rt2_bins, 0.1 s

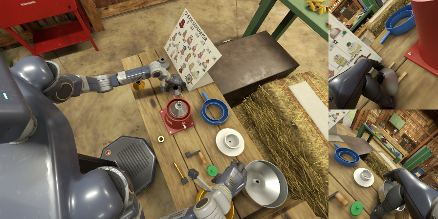R 423 -400 215, 25 0 -97, 97 0 25, 96, tips 15 -12 123, 21 106 124, 4 106 125, -13 107 122, -28 104 102. L 590 107 14, 1 -1 -100, -87 50 -1, 91, tips 15 6 124, 24 -99 126, 6 -100 125, -10 -41 66, -21 -39 59. Base. Camera 229 -263 864, 23 32 -92, 80 -60 -1

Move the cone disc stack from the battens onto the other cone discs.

0 128 128 128 128 128 128 0 128 128 128 128 128 128 128 128 128 128 128 128 128 128 128 128 128 128 128 128 128 36 128 127 128 128 129 128 128 129 128 128 128 128 128 128 128 128 128 128
